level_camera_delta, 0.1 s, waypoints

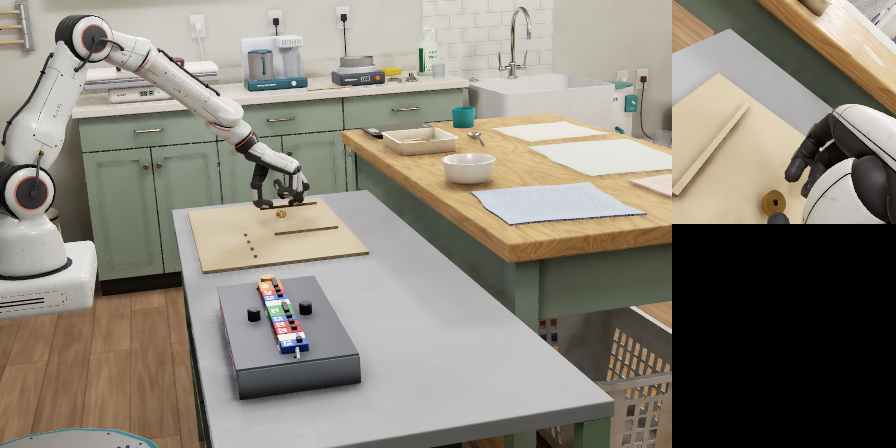R -174 573 2185, 0 100 0, 97 0 23, 22, tips 23 36 154, 24 97 157, 9 62 106, -14 57 94, -30 55 85. Base. Camera 605, -1 27 96, 100 5 0

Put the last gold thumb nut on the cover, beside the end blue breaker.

R500516500499501500495t501504499i501496498m500500497r500500498l500501498 B500500500
